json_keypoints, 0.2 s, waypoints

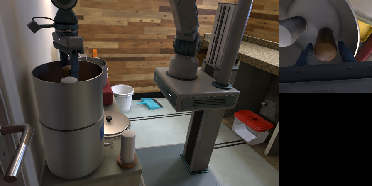R 584 249 1019, 1 1 -100, 49 -87 0, 58. Camera 518 877 1252, -24 -87 -44, -97 23 7
{"arm": {"points": [583.3, 248.4, 1138.9, 564.8, 283.3, 1019.0, 603.3, 215.2, 1018.7]}}

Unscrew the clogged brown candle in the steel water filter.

{"arm": {"points": [583.4, 247.8, 1138.9, 565.0, 282.9, 1019.0, 603.1, 214.6, 1018.8]}}
